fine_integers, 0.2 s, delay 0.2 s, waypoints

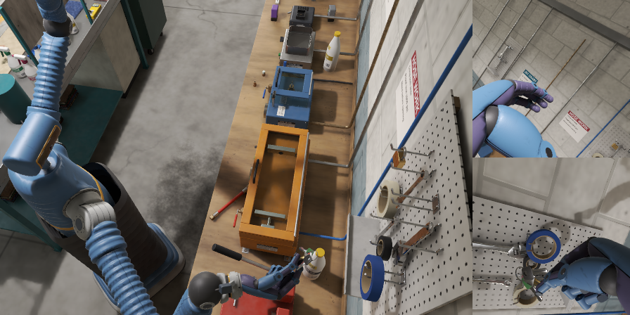R 359 -918 1691, 96 -1 29, 14 -87 -47, 0, tips 17 43 143, 14 53 142, 6 37 66, -9 36 57. L 432 61 2017, 5 -100 -8, -99 -5 -9, 116, tips 15 27 139, 23 -111 142, 6 -111 142, -11 -112 137. Camera 90 -1053 2594, 33 42 -84, 75 -66 -4
35877,-91835,169071,-16032,4323,-21733,0,1680,4275,14255,1400,5330,14180,622,3703,6612,-941,3566,5719,43231,6118,201703,12634,-13156,12731,11620,1507,2678,13883,2306,-11092,14216,604,-11081,14210,-1055,-11150,13747

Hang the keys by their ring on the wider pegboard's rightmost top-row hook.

37764,-94798,177686,-15949,4366,-22108,76,1454,7185,13543,1992,2386,12562,636,3736,6556,-957,3479,5795,43238,6101,201707,12619,-13160,12738,11620,1505,2677,13883,2307,-11091,14216,604,-11079,14211,-1056,-11149,13747
